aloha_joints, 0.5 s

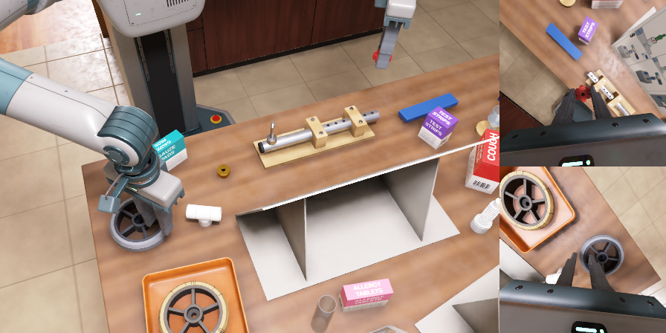R joints 112 33 -118 86 -70 76 103, 682 -229 57, 0 1 -100, -84 -55 -1, 30. L joints 131 47 -123 97 -64 87 89, 594 340 183, 0 0 -100, 75 -67 0, 35. Torso joints 605. Camera 1137 -265 806, -53 27 -80, 46 89 0
[2.285, 0.829, -2.144, 1.695, -1.120, 1.513, 1.556, 0.28, 1.953, 0.571, -2.061, 1.493, -1.220, 1.323, 1.793, 0.23, 0.605]

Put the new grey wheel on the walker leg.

[2.285, 0.829, -2.144, 1.694, -1.120, 1.513, 1.556, 0.20, 1.906, 0.572, -2.075, 1.501, -1.255, 1.276, 1.805, 0.23, 0.605]
